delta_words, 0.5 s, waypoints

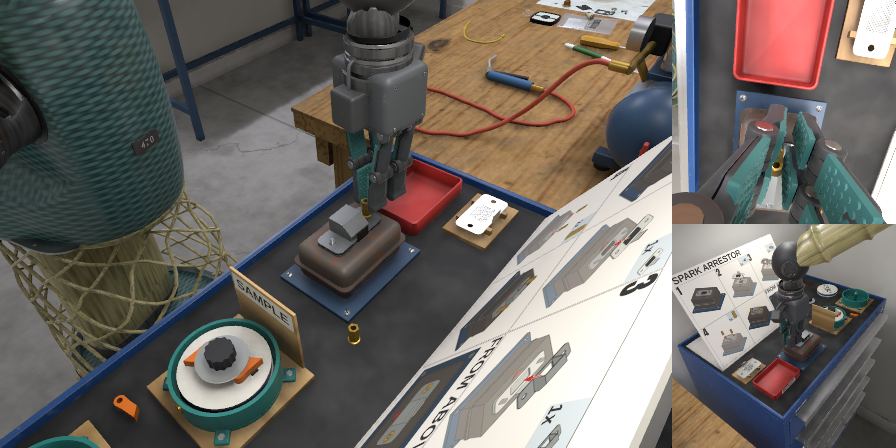R 30 347 447, 1 100 -1, 65 -2 -76, 9. Camera 438, -4 67 74, 100 5 0

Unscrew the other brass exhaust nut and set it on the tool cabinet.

R left 5 up 1 away 3 tipaway 1 ccw 18 open 15
